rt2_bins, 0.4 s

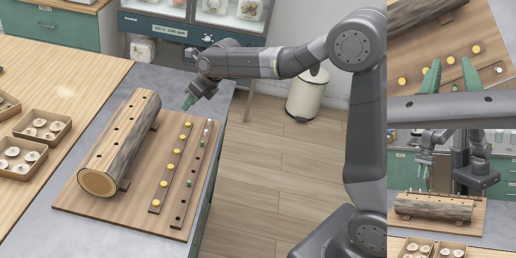R 135 -604 171, 13 -40 -91, -95 -30 -1, 30. Camera 773 69 838, -54 -55 -64, -76 65 9

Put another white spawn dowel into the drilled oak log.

0 87 148 77 127 128 121 186
